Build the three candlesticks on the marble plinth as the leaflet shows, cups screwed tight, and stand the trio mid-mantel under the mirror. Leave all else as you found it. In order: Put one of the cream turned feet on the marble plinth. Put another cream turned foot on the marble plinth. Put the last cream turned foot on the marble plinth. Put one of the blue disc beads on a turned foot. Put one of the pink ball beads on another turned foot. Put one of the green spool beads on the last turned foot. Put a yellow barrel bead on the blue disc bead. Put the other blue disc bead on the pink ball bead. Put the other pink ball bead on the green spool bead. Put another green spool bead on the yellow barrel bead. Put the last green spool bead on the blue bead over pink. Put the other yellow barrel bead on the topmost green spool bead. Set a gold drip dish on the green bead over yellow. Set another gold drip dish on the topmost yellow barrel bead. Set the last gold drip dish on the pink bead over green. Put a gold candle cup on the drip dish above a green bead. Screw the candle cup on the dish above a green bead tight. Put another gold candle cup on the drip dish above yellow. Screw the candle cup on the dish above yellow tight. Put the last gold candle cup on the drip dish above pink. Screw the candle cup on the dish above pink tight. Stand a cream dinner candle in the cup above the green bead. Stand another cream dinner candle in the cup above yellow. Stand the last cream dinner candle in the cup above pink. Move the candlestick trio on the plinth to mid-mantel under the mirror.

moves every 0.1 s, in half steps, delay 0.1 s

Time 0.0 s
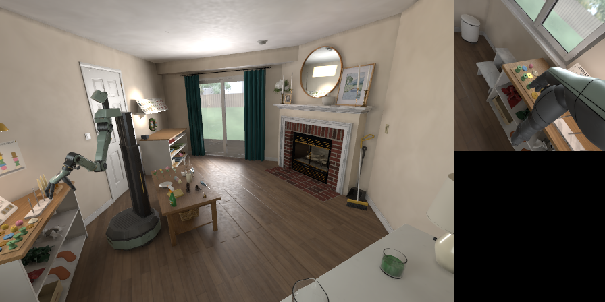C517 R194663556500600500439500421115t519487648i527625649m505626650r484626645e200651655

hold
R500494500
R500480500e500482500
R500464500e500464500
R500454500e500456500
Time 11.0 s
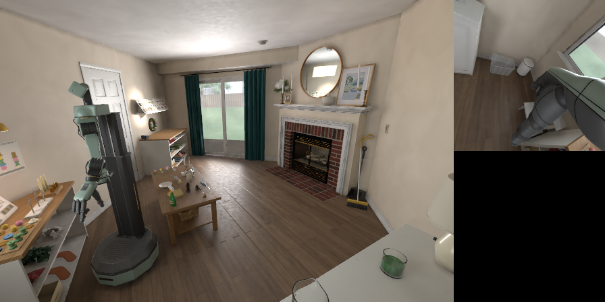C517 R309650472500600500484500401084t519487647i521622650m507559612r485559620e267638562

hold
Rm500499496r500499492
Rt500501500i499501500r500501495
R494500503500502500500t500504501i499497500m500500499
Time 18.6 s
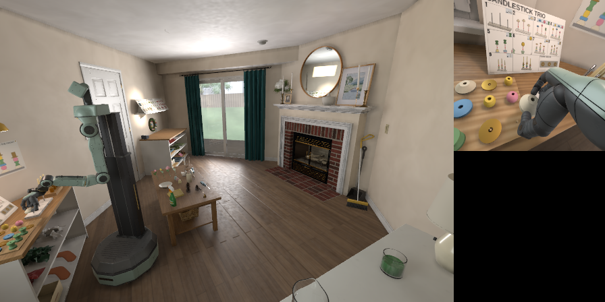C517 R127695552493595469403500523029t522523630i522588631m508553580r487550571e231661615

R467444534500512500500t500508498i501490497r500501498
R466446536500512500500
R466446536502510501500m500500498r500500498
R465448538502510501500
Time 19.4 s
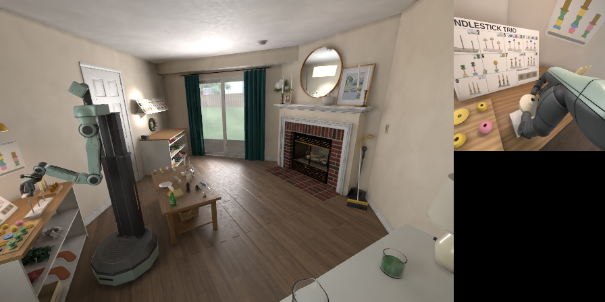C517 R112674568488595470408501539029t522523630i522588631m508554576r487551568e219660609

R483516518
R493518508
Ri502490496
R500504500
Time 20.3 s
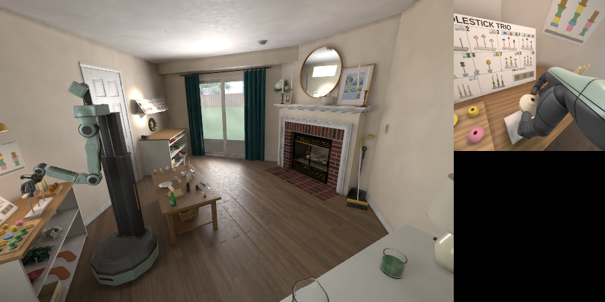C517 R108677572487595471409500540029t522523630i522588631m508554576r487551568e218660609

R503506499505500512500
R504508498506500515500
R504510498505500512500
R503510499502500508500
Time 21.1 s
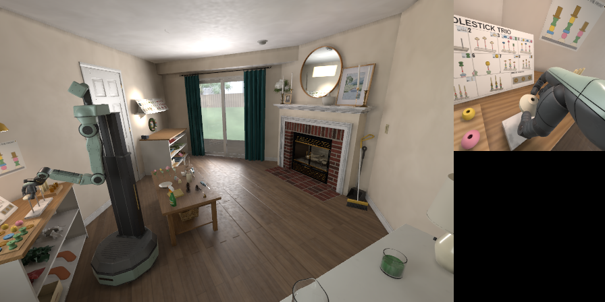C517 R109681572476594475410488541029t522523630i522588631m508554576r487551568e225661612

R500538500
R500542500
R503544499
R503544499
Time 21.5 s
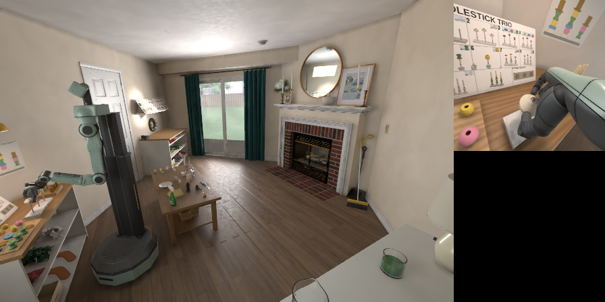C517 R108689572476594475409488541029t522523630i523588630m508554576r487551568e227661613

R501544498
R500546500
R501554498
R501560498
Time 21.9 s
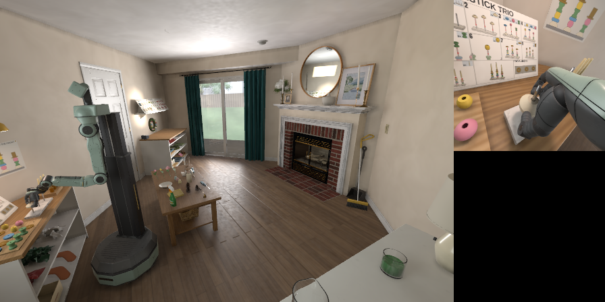C517 R108699572476594475409488541029t522523630i523588630m508554576r487551568e229661613

R501554498
R503542499
R503528499
R500520500t501506499i501492497
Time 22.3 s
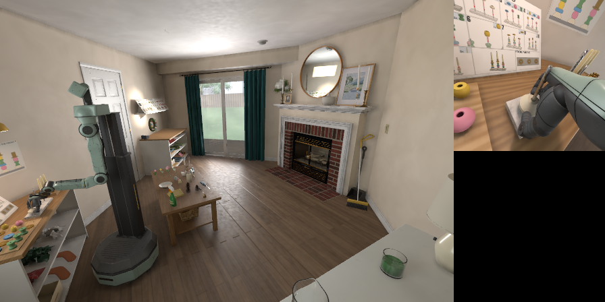C517 R109710572476594475409488541029t521523630i523588630m508554576r487551568e229661614

R500510500t500502500i500497499
Rt500500501i500501500
Rt499499502
R500500500501500498500t499499502i500501500
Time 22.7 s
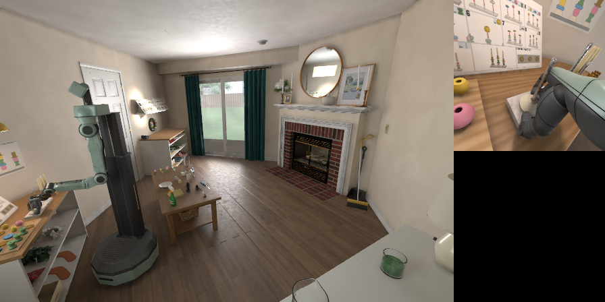C517 R109713572476594475409488541030t522523630i522589630m508554576r487551568e229661614

Rt498499502i500501501
Rt500495507i499503505
Rt500493510i499504507
Rt499492509
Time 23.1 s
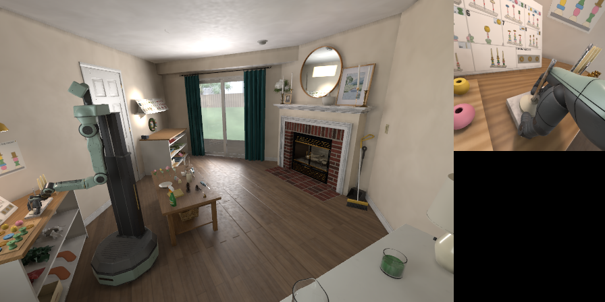C517 R109712572477594475409489541031t521523633i522591633m508554576r487551568e229661614

R501512498t498493505
Rt497493502
Rt496493501
Rt495493501
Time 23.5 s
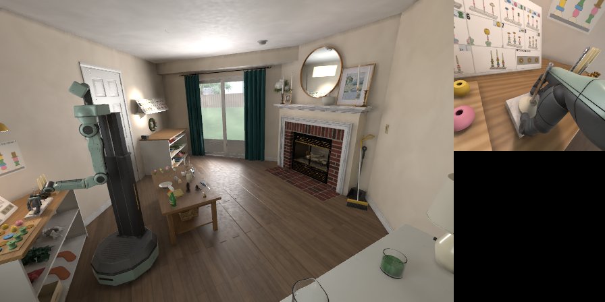C517 R109710572477594475409489540032t520523638i521594638m508554576r487551568e229661614

Rt496493500
hold
Rt497492500
hold
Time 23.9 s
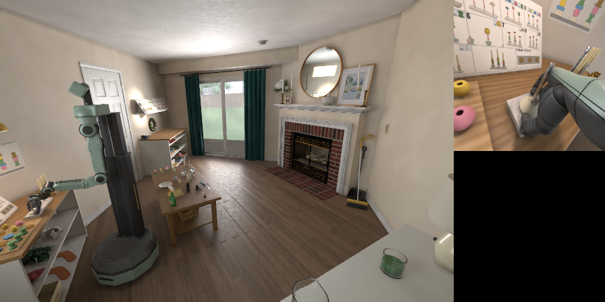C517 R108711571477594475409489541032t519523636i521594638m508554576r487551568e229661613

R502512501
R502500501t496492501
R503486499t496491501
R503458499t497493500
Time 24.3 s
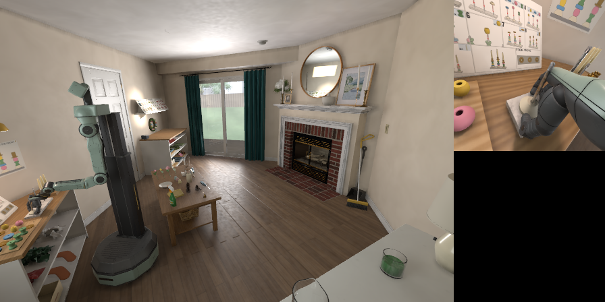C517 R108711572477594475409489541035t518520636i521594638m508554576r487551568e229661613

R500428500499498502500t502499502i499501502m500499503r500499503
R499406502500496500500t504503502m500500507r500499506
R498396499499494497500m500500507r500497508
R498398487500492496500t502502500i499500500m500500507r500498507
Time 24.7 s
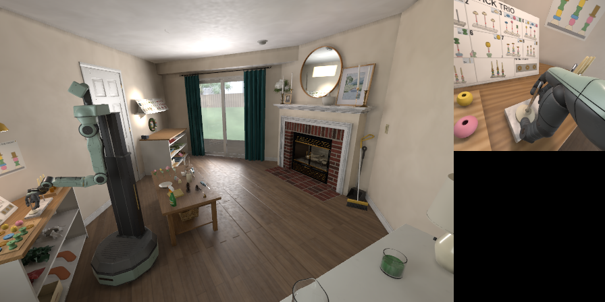C517 R109697572477594475409489540040t518515638i521595639m508553579r487550571e228661613

R500404472500492496500t502503496i500498497m500499507r500499506
R502424444498492495500t501502500i500498500
R502448419498490495500t501506499i501495499m500500501r500501500
R504474403500490496500t500501499i500500499m500500501r500500501
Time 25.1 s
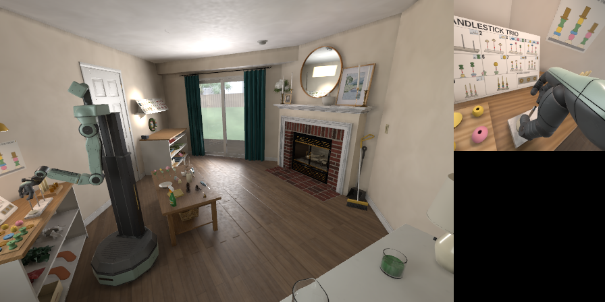C517 R109677565481594473407492535035t520519636i520594638m508552589r487548579e221660609

R505494395499492497500t500503498i500497498m500500499r500500499
R505510393498492496500t500506499i500494499m500500496r500500497
R506522396498492496500t501507498i501492498
R507532398498492496500t500497500i500503500m500500503r500500502
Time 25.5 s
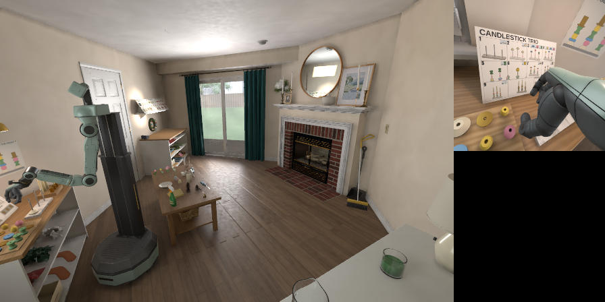C517 R110674543486595472404494529028t520523635i521589637m508552587r487549578e212658601

R505540402498492496500t500497500i500503500m500500503r500500502
R505550406498494496500t500494499i499506499m500500503r500500503
R506556409498494496500m500500501
R505558411498492496500
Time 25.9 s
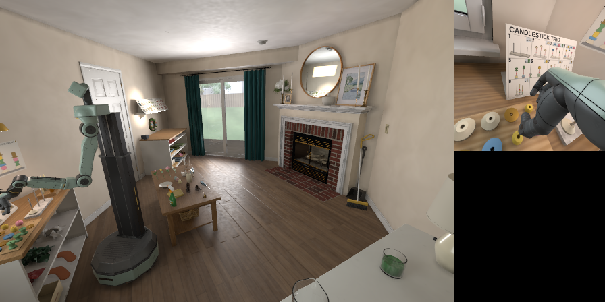C517 R112683521490595471403497524030t521522634i521590636m508552589r487549579e207656592

R504560415497492498500
R504562431498494499500
R503560451498496499500
R500548475
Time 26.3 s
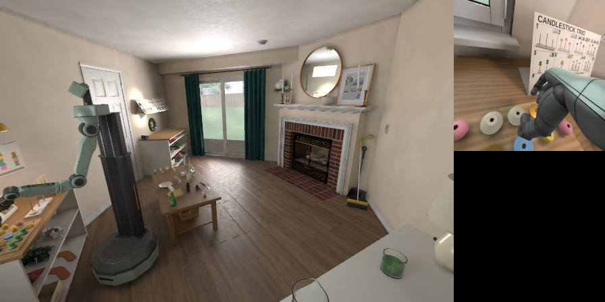C517 R113697502494595470402500518033t521520633i521592635m508552589r487549580e203653583

R499532493
R500514500
hold
hold
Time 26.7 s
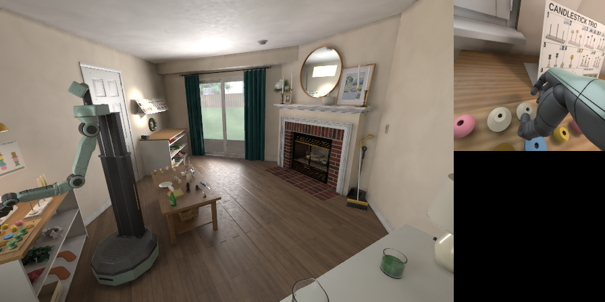C517 R113704499494595469402500518033t521520633i521592635m508552589r487548580e202652582

hold
hold
R500508500
R500518500
R500530500
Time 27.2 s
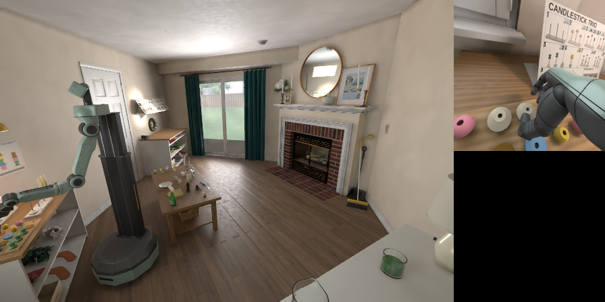C517 R113705499494595469402500518033t521520633i521592635m508552589r487548580e202652582

R500538500
R499536502
R500530500
R502522501
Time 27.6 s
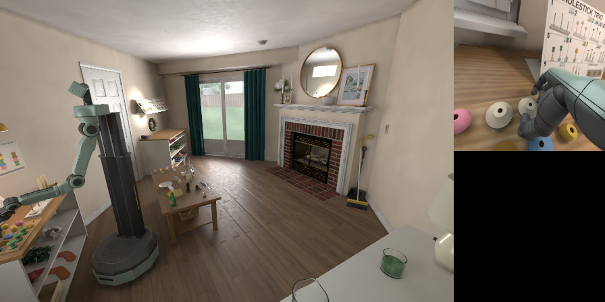C517 R113712499494595469402500518033t521520633i521592635m508552589r487549580e202652581

R502514501
hold
R500502500
Rt501502497i501499497
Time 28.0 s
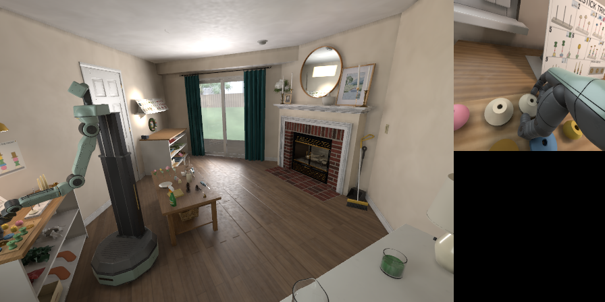C517 R113716499494595469402500518033t521520633i521592635m508552589r487548580e202652581

Rt501505496i501495496
Ri501495496
Rt499499501i499500500
Rt499501501i500498500m500500499r500500499
Rt499502501m500500497r500500497
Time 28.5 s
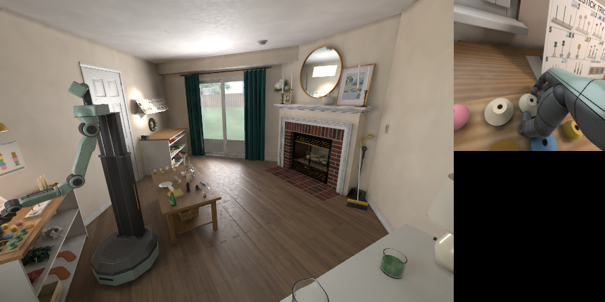C517 R113715499494595469402500518030t522523631i522590632m508552589r487548580e202652581

R500500500t500503499i500497499m500500496r500500496
R500494500m500500496
R500486500r500501497
R500472500t500502499i500498499m500500498
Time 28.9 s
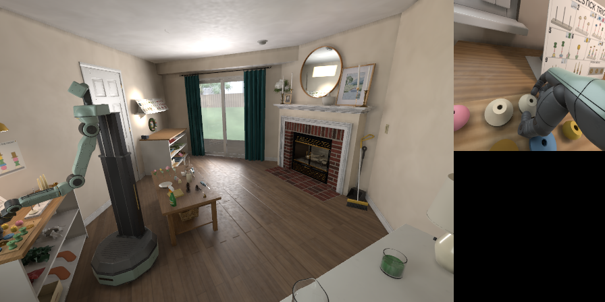C517 R113715499494595469402500518028t521524630i522589631m508552585r487549576e202652581

R499458502t500503499i500497499
R498448512t501504499m500500498r500500498
R495444529500502500500t501506497i501495498m500500498
R493452549500504500500i501494498m500501497r500501498
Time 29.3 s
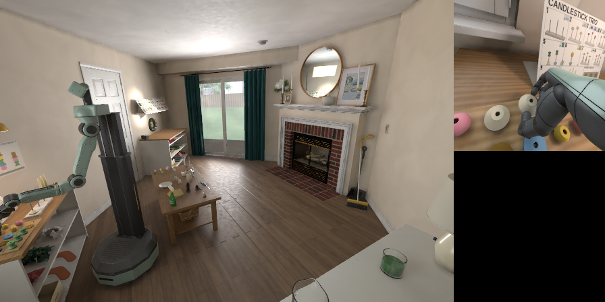C517 R113705501494595469402500518028t522524630i522589631m508552582r487550573e203652583

R490462563501504498500t501508497i501492497r500501498
R488470569501504498500i501491498m500501498r500501498
R486472573500506500500t500509497i501490497m500500498r500501498
R487472571500506500500t500510497m500500497r500501498
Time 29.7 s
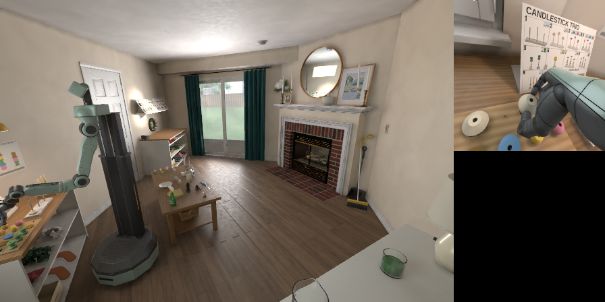C517 R111697515493595469402500521028t523524629i522589631m508554579r487551571e205655590

R487470571500506500500
R487472571
R487472571502504501500i502489496m500500499r500500498
R487472571503506499500
